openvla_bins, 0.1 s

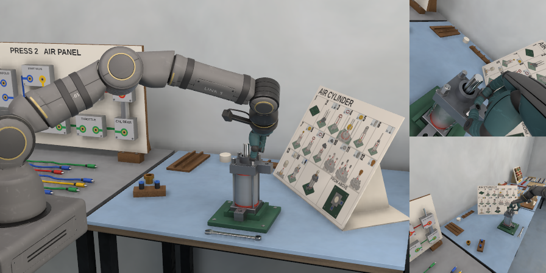R 119 58 1450, -15 94 32, 28 -27 92, 1, tips 15 28 90, 16 46 92, 6 37 53. Base. Camera 1414, -2 -96 -27

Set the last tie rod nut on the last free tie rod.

128 129 128 128 128 128 0 128 128 128 128 128 128 128 128 128 128 128 128
